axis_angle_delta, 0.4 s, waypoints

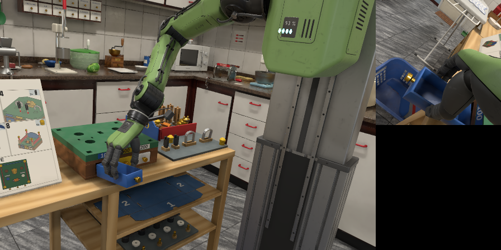R 264 -353 854, -1 3 -100, 100 7 0, 52, tips 15 14 124, 23 81 125, 6 81 125, -10 43 55. Base. Camera 744 247 1225, -74 -61 -28, -65 75 12

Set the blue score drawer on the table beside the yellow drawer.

position: 0.0 -0.5 -0.1; rotation: -0.94 0.03 -0.34 1.4; gripper: 3.7; thumb: 0.2 3.8 -1.1; index: -0.2 -2.1 -0.4; middle: -0.1 -1.9 -0.5; ring: 0.0 0.0 0.0
base: 0.0 0.0 0.0
